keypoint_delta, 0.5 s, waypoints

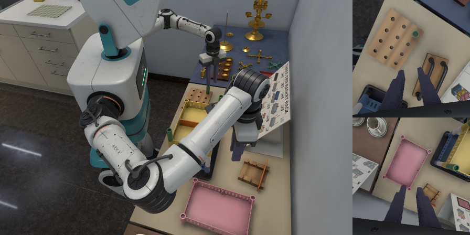R 146 587 398, 0 100 0, 3 0 100, 24. L 149 791 1000, 2 100 -5, 93 0 36, 29. Base. Camera 969, -4 73 68, 100 5 0

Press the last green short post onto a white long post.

R500500500 L497566578494501517496501512
